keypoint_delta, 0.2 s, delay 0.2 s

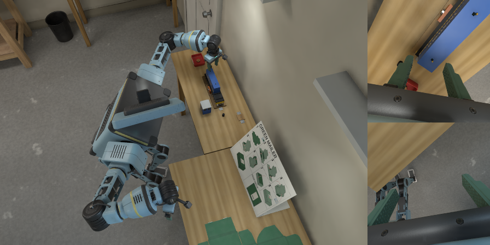R -112 1375 381, 0 100 0, -20 0 -98, 110. L 124 1486 1316, 1 100 0, -76 1 -65, 53. Base. Camera 1645, -4 86 51, 100 4 0

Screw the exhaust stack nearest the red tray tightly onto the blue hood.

R500500500 L497537600527500479471500519 B500500500
